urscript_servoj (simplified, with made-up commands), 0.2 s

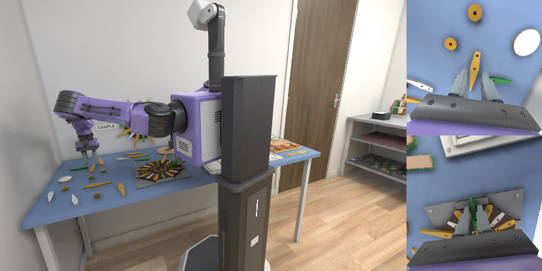R joints 106 3 69 117 -63 -77 57, 276 61 39, 0 0 -100, -96 27 0, 16. L joints 112 53 44 76 -46 -79 15, 567 418 41, 0 0 -100, 36 93 0, 33. Torso joints 627. Base. Camera -526 516 455, 76 -58 -29, -62 -79 -2
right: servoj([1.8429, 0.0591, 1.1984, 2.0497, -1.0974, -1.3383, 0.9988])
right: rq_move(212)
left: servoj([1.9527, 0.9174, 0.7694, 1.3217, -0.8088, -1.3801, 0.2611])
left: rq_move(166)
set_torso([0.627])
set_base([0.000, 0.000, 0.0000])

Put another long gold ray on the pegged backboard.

right: servoj([1.8331, 0.0655, 1.1894, 2.0457, -1.1094, -1.3353, 0.9758])
right: rq_move(255)
left: servoj([1.9181, 0.9090, 0.7628, 1.3123, -0.8237, -1.3347, 0.2515])
left: rq_move(165)
